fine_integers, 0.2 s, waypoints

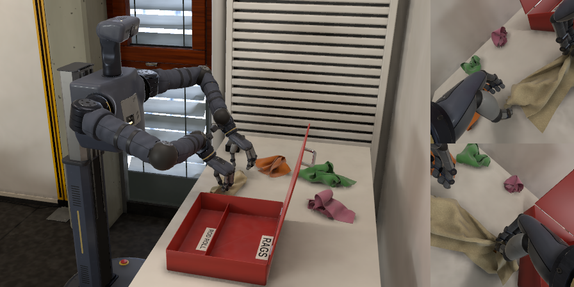R 489 46 852, 2 4 -100, 100 5 2, 0, tips 17 33 123, 21 47 125, 3 43 124, -12 49 119, -28 49 109. L 495 241 861, 3 -9 -100, -99 16 -4, 51, tips 15 -14 124, 21 -80 125, 4 -79 125, -13 -80 121, -28 -81 109. Base. Camera 1031 -1624 1747, -31 87 -38, 94 33 0
48932,4594,85174,-21532,-22644,-642,0,1680,3302,12281,2092,4689,12450,350,4341,12375,-1210,4872,11912,-2785,4885,10940,49485,24105,86081,20041,-23714,1287,5061,1538,-1375,12429,2111,-7958,12530,404,-7913,12500,-1259,-7976,12137,-2786,-8130,10925,0,0,0

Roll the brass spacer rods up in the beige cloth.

48899,4579,85206,-21533,-22644,-644,0,2069,6801,10498,1810,2482,11210,533,3629,11952,-1206,4844,11898,-2784,4879,10940,49073,23917,87561,20156,-23867,1225,5030,1541,-1295,12457,2061,-8000,12604,449,-7918,12529,-1225,-8002,12205,-2780,-8149,10922,3,0,2
